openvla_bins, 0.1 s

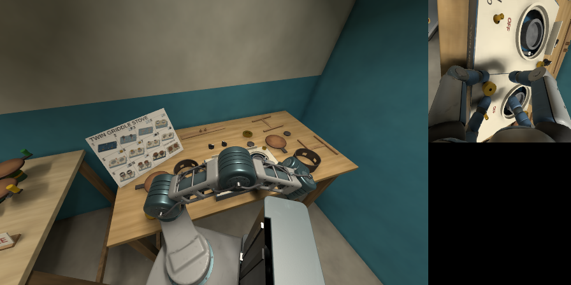R 221 164 767, -24 26 94, 36 -87 33, 58, tips 0 -40 156, 37 0 157, 0 38 157, -39 0 157. Base. Head -77 42. Camera 724, 0 -74 -67

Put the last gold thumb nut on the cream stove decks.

128 127 128 128 128 128 157 128 116 127 138 128 128 128 137 128 119 128 128 128 128 128 128 128
